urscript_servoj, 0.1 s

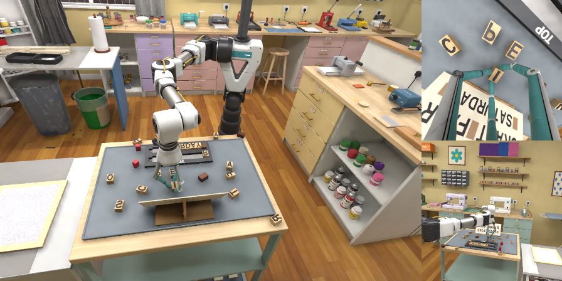R joints 94 23 -89 54 89 -91 -80, 771 -226 25, 0 0 -100, -36 93 0, 25, tips 0 -5 199, 23 13 199, -22 12 200. Torso joints 291. Base. Camera 1327 -64 721, -78 -4 -63, -10 99 6
servoj([1.6468, 0.4044, -1.5470, 0.9491, 1.5512, -1.5815, -1.3913])
rq_move(219)
set_thumb([0.000, -0.005, 0.199])
set_index([0.023, 0.013, 0.199])
set_middle([-0.022, 0.012, 0.200])
set_torso([0.291])
set_base([0.000, 0.000, 0.0000])

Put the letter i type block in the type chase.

servoj([1.6534, 0.4089, -1.5447, 0.9589, 1.5533, -1.5892, -1.3861])
rq_move(240)
set_thumb([0.000, -0.001, 0.197])
set_index([0.017, 0.009, 0.198])
set_middle([-0.014, 0.009, 0.198])
